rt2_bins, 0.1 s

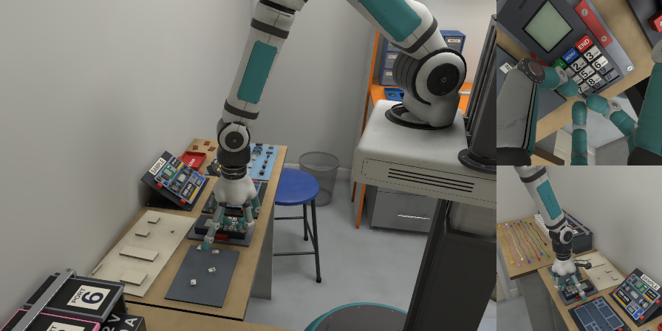R 429 215 43, 0 0 -100, -99 -12 0, 15, tips 0 -16 133, 112 -36 130, 9 13 133, -9 13 133, -110 -36 132. Base. Camera 86 924 637, 35 -81 -47, -92 -40 0

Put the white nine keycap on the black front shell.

0 127 145 128 128 128 101 230 128 128 128 128 128 128 128 128 128 128 128 128 128 128 128 128 128 128
